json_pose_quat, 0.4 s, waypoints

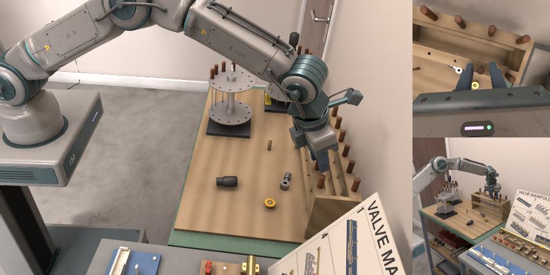R 777 -148 179, 33 9 -94, 26 -97 0, 30. Camera 554 -733 691, -4 79 -61, 100 5 0
{"arm": {"position": [0.777, -0.148, 0.179], "rotation": [0.025, -0.976, -0.128, -0.172], "gripper": 0.030}}

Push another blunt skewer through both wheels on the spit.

{"arm": {"position": [0.776, -0.148, 0.180], "rotation": [0.024, -0.976, -0.129, -0.173], "gripper": 0.000}}
